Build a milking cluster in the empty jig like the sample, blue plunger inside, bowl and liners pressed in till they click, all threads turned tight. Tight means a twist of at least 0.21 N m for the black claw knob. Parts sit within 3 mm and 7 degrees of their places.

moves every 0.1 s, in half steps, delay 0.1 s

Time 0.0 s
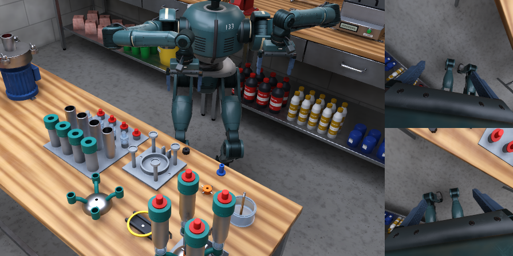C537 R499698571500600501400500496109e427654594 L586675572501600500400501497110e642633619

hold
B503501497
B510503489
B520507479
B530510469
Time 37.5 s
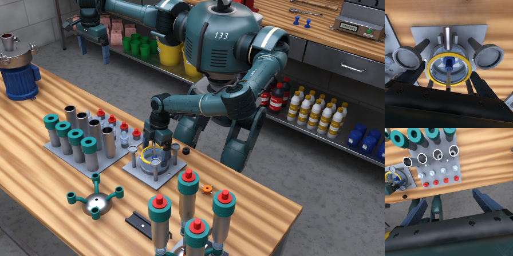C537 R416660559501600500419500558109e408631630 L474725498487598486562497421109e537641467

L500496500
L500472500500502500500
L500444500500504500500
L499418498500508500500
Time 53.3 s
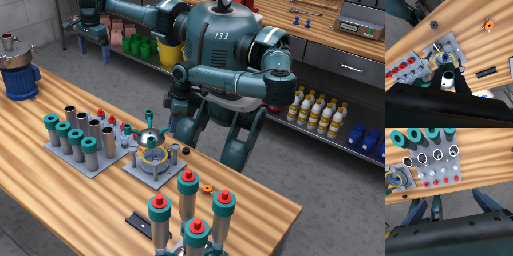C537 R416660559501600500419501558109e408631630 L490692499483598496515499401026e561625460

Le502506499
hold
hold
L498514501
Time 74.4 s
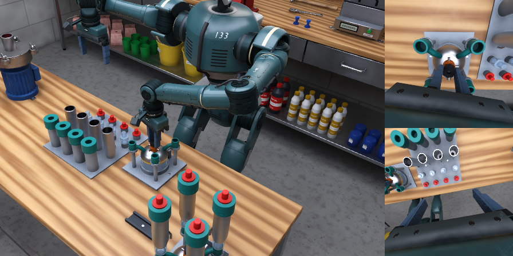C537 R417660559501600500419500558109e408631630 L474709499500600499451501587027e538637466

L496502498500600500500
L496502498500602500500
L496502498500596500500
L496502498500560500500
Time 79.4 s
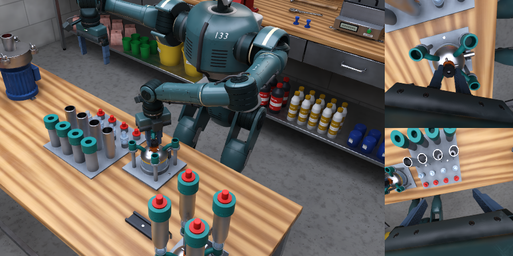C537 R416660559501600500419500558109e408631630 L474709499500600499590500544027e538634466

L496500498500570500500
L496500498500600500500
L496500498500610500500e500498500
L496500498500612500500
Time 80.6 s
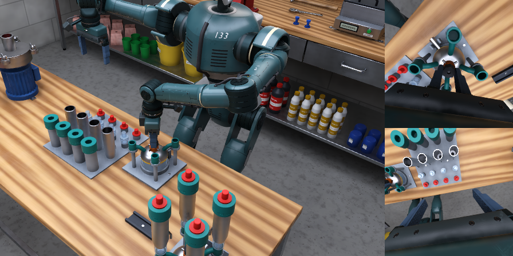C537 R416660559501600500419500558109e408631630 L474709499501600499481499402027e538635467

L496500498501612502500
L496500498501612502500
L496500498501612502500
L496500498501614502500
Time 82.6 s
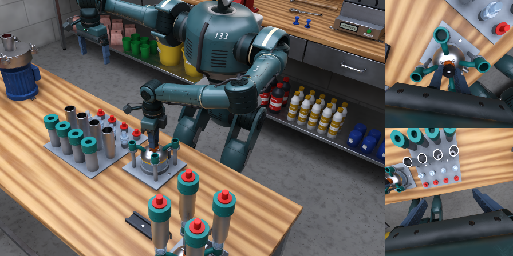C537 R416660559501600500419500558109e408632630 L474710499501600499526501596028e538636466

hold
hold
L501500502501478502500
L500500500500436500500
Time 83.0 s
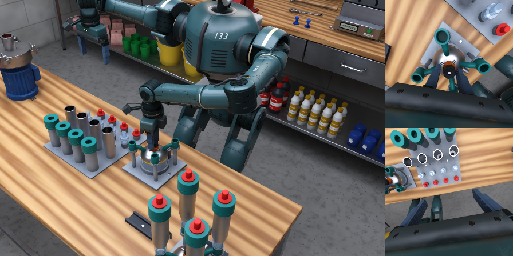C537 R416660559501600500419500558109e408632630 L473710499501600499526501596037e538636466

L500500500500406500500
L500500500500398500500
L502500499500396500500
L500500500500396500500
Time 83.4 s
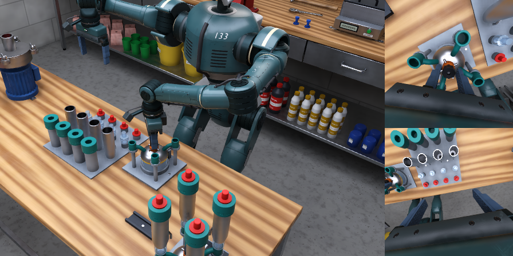C537 R416660559501600500419500558109e408632630 L474710499500600499458501591037e538636466

L500500500500396500500
L500500500500396500500e500496500
L500500500500396500500
L500500500500396500500
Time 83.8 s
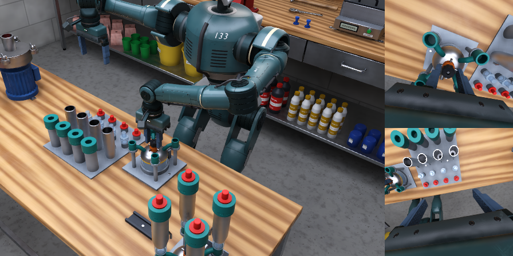C537 R416660559501600500419500558109e408631630 L474710499500600499410500543037e538636466

L500500500500396500500
L500500500500396500500
L500500500500396500500e498492501
L500500500500396500500
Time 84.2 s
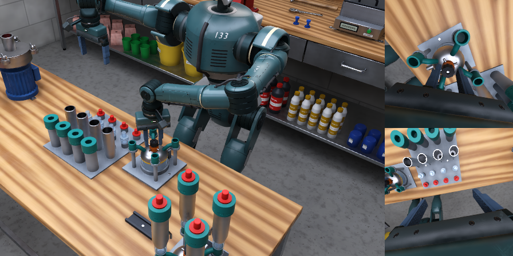C537 R416660559501600500419500558109e408631630 L474710499500600499410500457037e538636466

L500500500500396500500
L500500500500396500500
L500500500500396500500
L500500500500396500500
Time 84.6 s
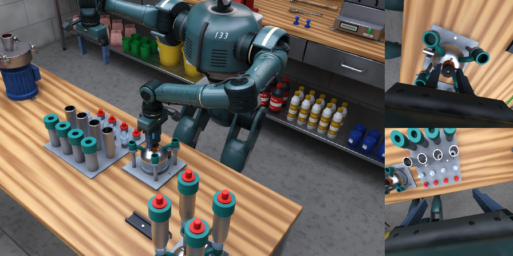C537 R416660559501600500419500558109e408631630 L474710499500600499466499406037e538635466

L500500500500396500500
L500500500500396500500e498494501
L500500500500398500500
L498500501500398500500
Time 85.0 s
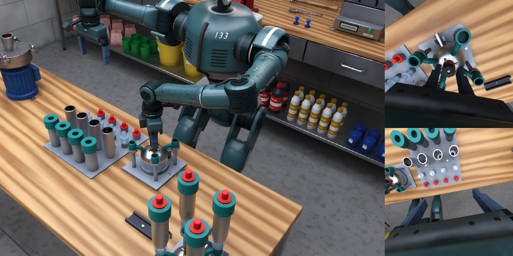C537 R416660559501600500419500558109e408631630 L474710499500600499543499410037e538635466

L500500500500396500500
L500500500500396500500
L500500500500396500500
L500500500500396500500e498494501
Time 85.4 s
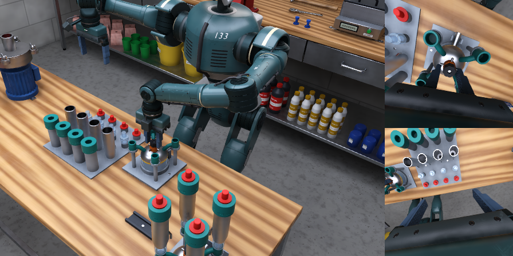C537 R416660559501600500419500558109e408631630 L473710499500600499594500466037e538635466

L500500500500396500500
L501500502500396500500
L501500502500420500500
L500500500500462500500
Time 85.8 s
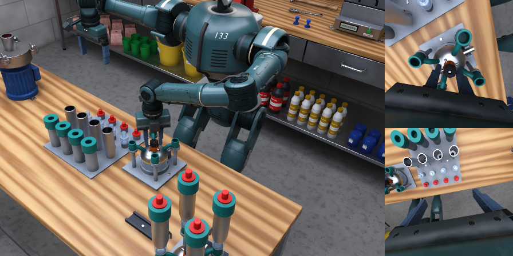C537 R416660559501600500419500558109e408631630 L474710499500600499594501533037e538634467

L499500498502490499500
hold
L500500500500500500486
hold
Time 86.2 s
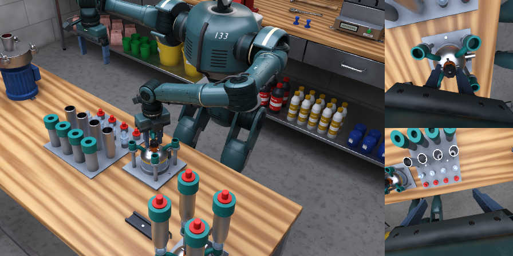C537 R416660559501600500419500558109e408631630 L473710499500600499587500549037e538634467

hold
hold
L497500497500526500500
L497500497498570501500
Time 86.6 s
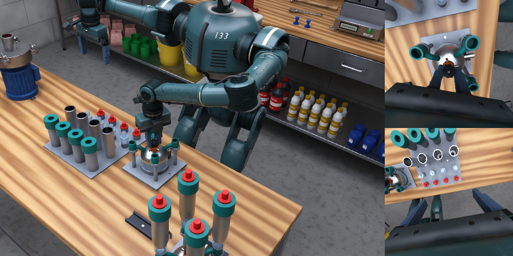C537 R416660559501600500419500558109e408631630 L474710499501600499587500549027e538634467

L497500497498600501500
L497500497500610500500
L497500497500612500500e498496501
L497500497501612502500
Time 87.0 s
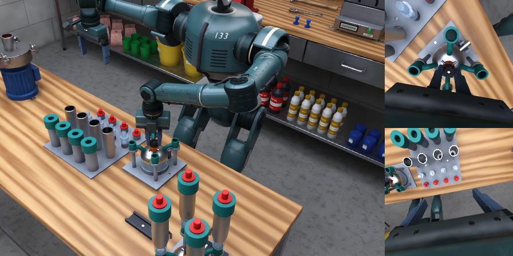C537 R416660559501600500419500558109e408631630 L474710499501600499599499487027e538635466

L496500498501612502500
L496500498500612500500
L496500498501612502500
L496500498501612502500
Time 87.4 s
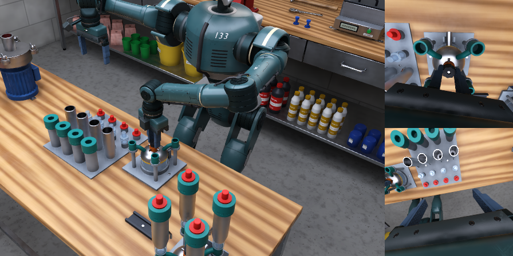C537 R416660559501600500419500558109e408631630 L474710499501600499548499412027e538635466

L496500498501614502500
L496500498501614502500e500498500
L496500498501612502500
L496500498501612502500
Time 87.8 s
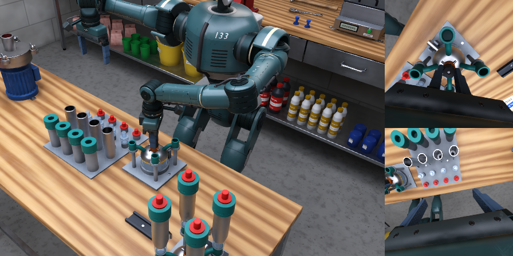C537 R416660559501600500419500558109e408631630 L474710499501600499466499406027e538635466

L496500498501612502500
L496500498501612502500
L496500498501612502500
L496500498500612500500
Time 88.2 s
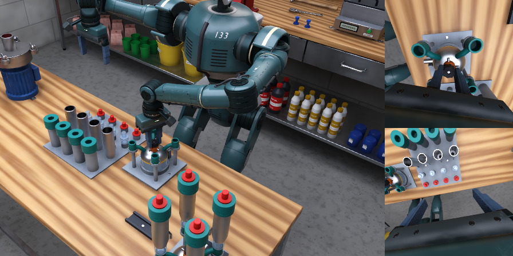C537 R416660559501600500419500558109e408631630 L474710499500600499408500461027e538636466

L497500500500614500500e498494501
L497500500500614500500
L497500500500612500500
L497500500500612500500
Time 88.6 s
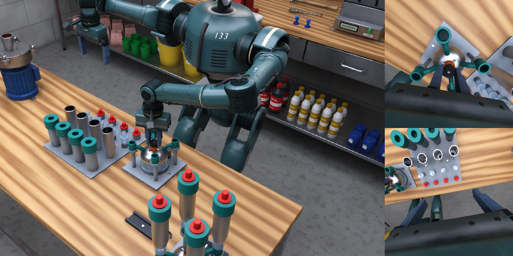C537 R416660559501600500419500558109e408632630 L474710499500600499410501543027e538636466

L497500500500612500500
L497500500500612500500
L499500498500614500500
L499500498500614500500
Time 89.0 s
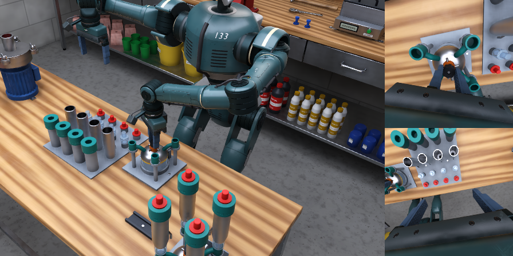C537 R416660559501600500419500558109e408632630 L474710499500600499471501596027e538637466

L499500498500588500500
L499500498500542500500
hold
hold
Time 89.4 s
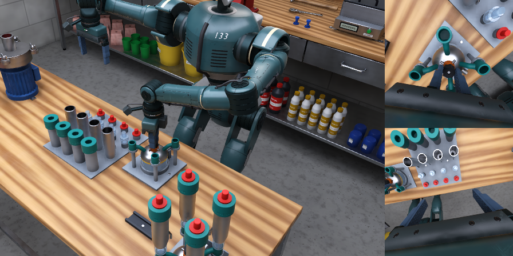C537 R416660559501600500419500558109e408632630 L474710499500600499521501598027e539637466

L497500497500500500510
hold
hold
hold
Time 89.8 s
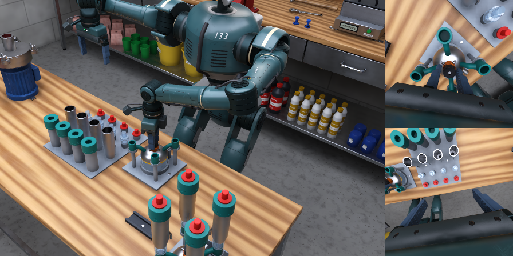C537 R416660559501600500419500558109e408632630 L474710498500600499521501598037e538637466

L501500502500492500500
L501500502500456500500e498492501
L500500500500418500500
L500500500500400500500
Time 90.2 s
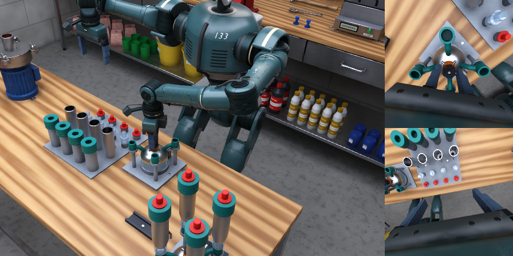C537 R416660559501600500419500558109e408631630 L474710499500600499507501600037e538636466

L500500500500396500500
L500500500500396500500
L500500500500396500500
L500500500500396500500
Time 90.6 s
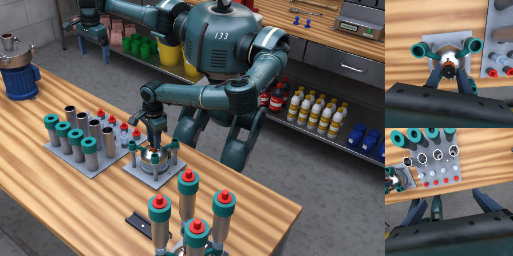C537 R416660559501600500419500558109e408631630 L474710499500600499429501570037e538636466

L500500500500396500500e500496500
L500500500500396500500
L500500500500396500500
L498500501500396500500
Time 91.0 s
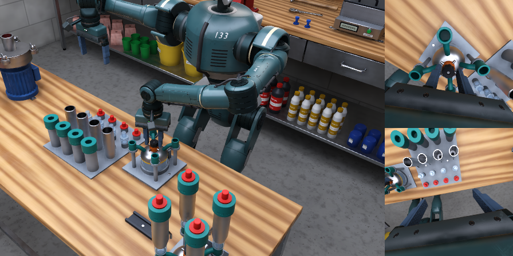C537 R416660559501600500419500558109e408631630 L474710499500600499400500499037e538636466

L500500500500396500500e498492501
L500500500500398500500
L500500500500398500500
L500500500501396502500
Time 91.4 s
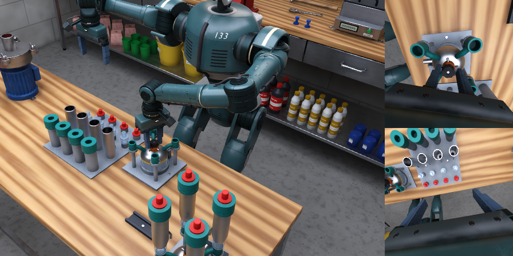C537 R416660559501600500419500558109e408631630 L474710499501600499423500436037e538635467

L500500500500396500500
L500500500500396500500
L500500500500396500500
L500500500500396500500
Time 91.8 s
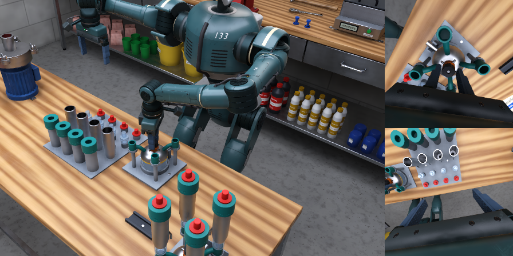C537 R416660559501600500419500558109e408631630 L474710499500600499491499400037e538636466

L500500500500396500500
L500500500500396500500e498492501
L500500500500396500500
L500500500499396498500
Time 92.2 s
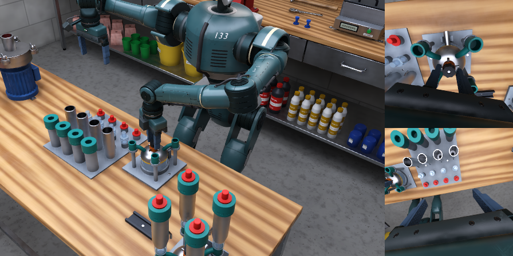C537 R416660559501600500419500558109e408631630 L474710499500600499564500423037e538635466

L500500500499396498500
L500500500500396500500
L500500500500396500500
L500500500500396500500
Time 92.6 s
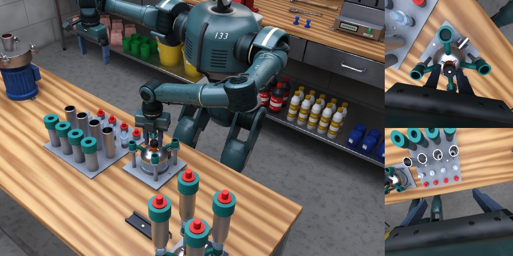C537 R416660559501600500419500558109e408631630 L474710499500600499600500501037e538635467

L500500500500404500500
L500500500500440500500
L500500500500478500500
hold
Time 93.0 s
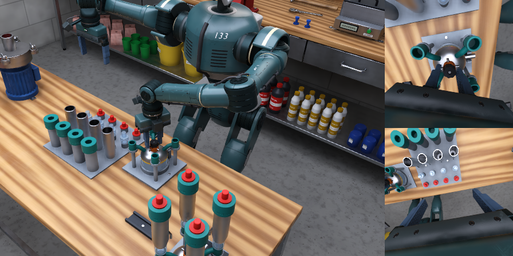C537 R416660559501600500419500558109e408631630 L474710499500600499584500554037e538635467

L500500500500500500486
hold
hold
hold
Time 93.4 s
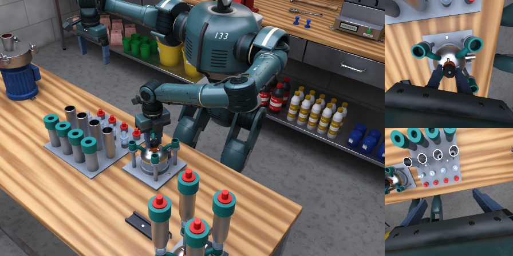C537 R416660559501600500419500558109e408631630 L474710499500600499584500554027e538635467

L497500497500508500500
L497500497500546500500
L497500497500584500500e498496501
L497500497500604500500
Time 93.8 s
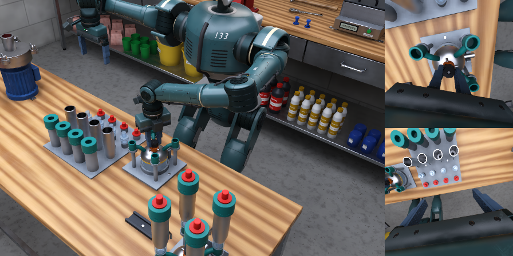C537 R416660559501600500419500558109e408631630 L474710499501600499594500534027e538634467

L497500497500608500500
L497500497500608500500
L496500498500608500500
L496500498500608500500
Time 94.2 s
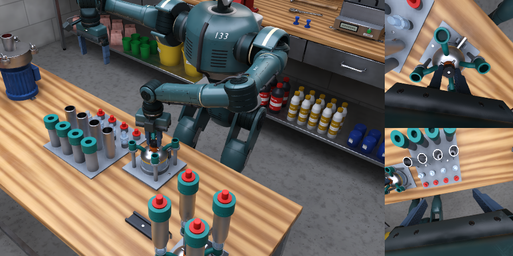C537 R416660559501600500419500558109e408632630 L474710499501600499594499466027e538635467

L496500498500608500500
L496500498500608500500e500498500
L496500498500608500500
L496500498500608500500
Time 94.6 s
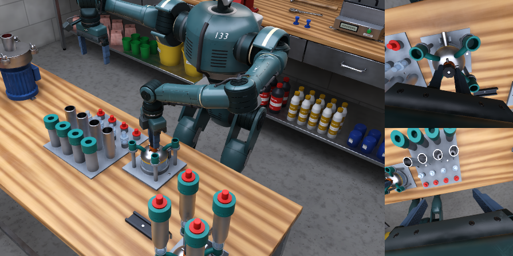C537 R416660559501600500419500558109e408631630 L474710499501600499531499405027e538635466

L496500498501608502500
L496500498501608502500
L496500498500608500500
L496500498500608500500e500498500
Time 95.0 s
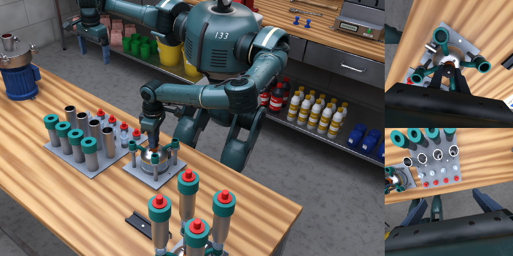C537 R416660559501600500419500558109e408631630 L474710499500600499462499407027e538636466

L496500498500608500500
L496502498500608500500
L496502498500608500500
L496502498500608500500
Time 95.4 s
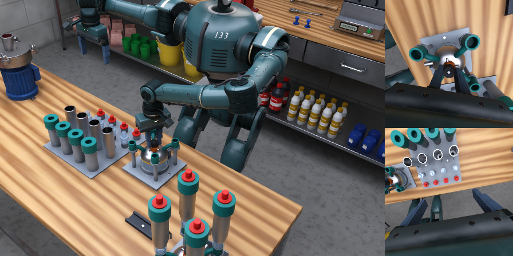C537 R416660559501600500419500558109e408631630 L474710499500600499407500463027e538636466

L496502498500608500500
L497502500500608500500
L497502500500608500500e498494501
L496502498500608500500
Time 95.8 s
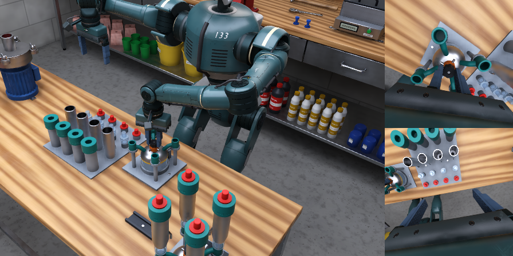C537 R416660559501600500419500558109e408631630 L474710499500600499409501541027e538637466

L496502498500608500500
L496502498500608500500
L497502497500608500500
L497502497500608500500
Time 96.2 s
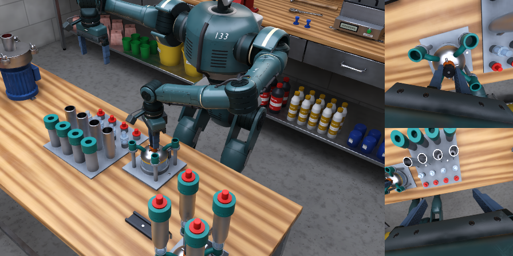C537 R416660559501600500419500558109e408632630 L474710499500600499476501597027e538636466

L497502497500600500500
L497502497500564500500
hold
hold
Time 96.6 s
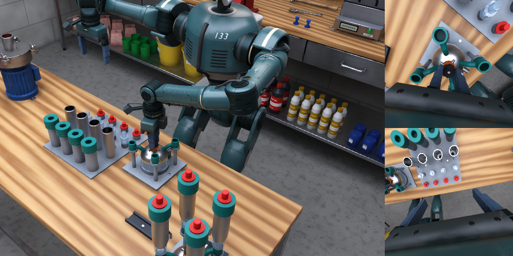C537 R416660559501600500419500558109e408632630 L474710499500600499532501595027e538637466

hold
L497502497500500500510
hold
hold
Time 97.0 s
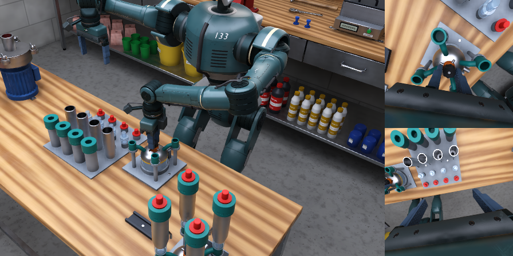C537 R416660559501600500419500558109e408632630 L474710498500600499533501595037e538637466

hold
L501498502500478500500
L501500502500436500500
L500500500500406500500e498492501
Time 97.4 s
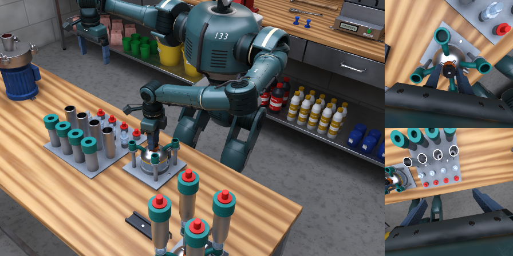C537 R416660559501600500419500558109e408632630 L474710499500600499511501599037e538637466

L500500500500398500500
L498498501500396500500
L498500501500396500500
L499500498500396500500
